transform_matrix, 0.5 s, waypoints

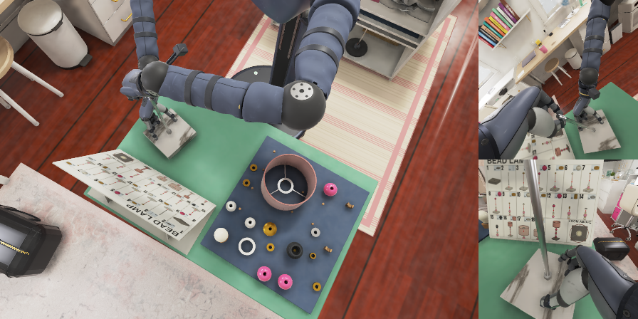R 553 34 42, -13 57 -81, 97 23 1, 55, tips 20 -1 125, 17 95 126, 6 43 73, -10 41 64, -21 39 58. L 546 54 303, 0 0 -100, -36 93 0, 0, tips 16 -37 124, 16 -56 125, 6 -45 63, -10 -42 56, -22 -42 51. Base. Camera 602 554 1081, -18 -24 -95, -80 60 0
right matrix: -0.197 0.972 -0.126 0.553 0.789 0.233 0.568 0.034 0.582 0.012 -0.813 0.042; gripper: 0.055; thumb: 0.020 -0.001 0.125; index: 0.017 0.095 0.126; middle: 0.006 0.043 0.073; ring: -0.010 0.041 0.064; little: -0.021 0.039 0.058
left matrix: -0.934 -0.356 0.003 0.546 -0.356 0.934 -0.002 0.054 -0.002 -0.003 -1.000 0.303; gripper: 0.000; thumb: 0.016 -0.037 0.124; index: 0.016 -0.056 0.125; middle: 0.006 -0.045 0.063; ring: -0.010 -0.042 0.056; little: -0.022 -0.042 0.051
base: 0.000 0.000 0.000

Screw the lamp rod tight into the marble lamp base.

right matrix: -0.191 0.973 -0.132 0.550 0.797 0.232 0.558 0.033 0.573 0.001 -0.819 0.031; gripper: 0.056; thumb: 0.015 -0.002 0.125; index: 0.015 0.095 0.126; middle: 0.006 0.043 0.072
left matrix: -0.835 0.550 -0.001 0.548 0.550 0.835 0.004 0.054 0.003 0.003 -1.000 0.301; thumb: 0.017 -0.057 0.116; index: 0.020 -0.035 0.115; ring: -0.011 -0.042 0.056; little: -0.021 -0.042 0.051
